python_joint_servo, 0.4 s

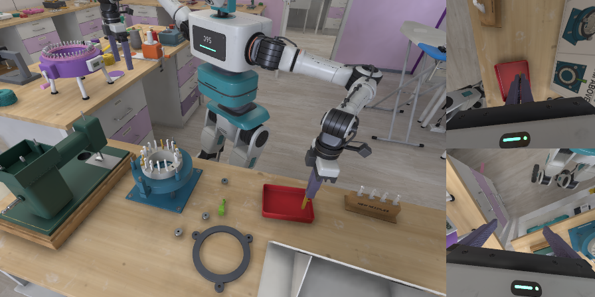R joints -16 126 25 114 -56 81 -146, 375 -333 303, 0 0 -100, 0 100 0, 128. L joints 105 117 -105 107 83 -90 -59, 224 594 120, 0 0 -100, 76 65 0, 4. Torso joints 373. Base. Camera 744 759 685, -52 -57 -64, -75 66 2
right.servo_j([-0.275, 2.203, 0.440, 1.984, -0.974, 1.420, -2.547])
right.gripper.move(0.128)
left.servo_j([1.828, 2.044, -1.836, 1.864, 1.450, -1.571, -1.034])
left.gripper.move(0.004)
torso.move(0.373)
base.move(0.000, 0.000, 0.000)

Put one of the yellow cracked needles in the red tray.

left.servo_j([1.815, 2.034, -1.881, 1.855, 1.442, -1.515, -1.028])
left.gripper.move(0.006)
